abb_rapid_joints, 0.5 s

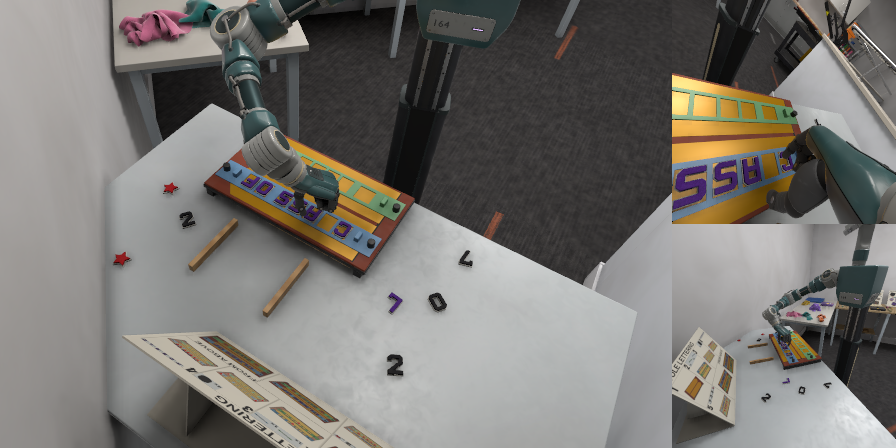R joints 35 56 -48 96 99 -81 -94, 424 -208 59, 7 3 -100, -47 88 -1, 32, tips 15 14 125, 15 79 126, 6 43 74, -10 40 66, -21 39 59. Torso joints 855. Base. Camera 1084 -85 886, -60 -7 -79, -20 98 6
MoveAbsJ [34.7,56.3,-48.4,96.1,98.6,-81.1,-93.8], vmax, fine, tool0;
g_MoveTo 31.8;
Set_thumb [15.0,14.3,124.5];
Set_index [14.7,78.9,125.6];
Set_middle [5.9,43.4,74.3];
Set_ring [-9.7,40.4,65.7];
Set_little [-21.4,39.1,59.5];
Set_torso [855.4];
Set_base [0.0,0.0,0.0];

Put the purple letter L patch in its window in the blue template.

MoveAbsJ [30.9,53.3,-47.2,104.4,79.6,-57.7,-44.7], vmax, fine, tool0;
Set_thumb [15.2,14.4,124.5];
Set_index [14.7,79.0,125.6];
Set_middle [5.7,43.5,74.6];
Set_ring [-9.8,40.3,65.4];
Set_little [-20.7,38.9,59.6];
